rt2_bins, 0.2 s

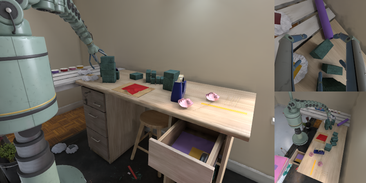R 729 334 291, 57 10 -82, -6 -99 -16, 153, tips 0 -83 191, 78 -25 192, 49 67 192, -48 67 192, -78 -25 192. Camera -151 -786 523, 74 58 -34, 62 -78 0

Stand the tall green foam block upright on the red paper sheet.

0 140 130 113 129 127 127 40 128 128 128 128 128 128 128 128 128 128 128 128 128 128 128
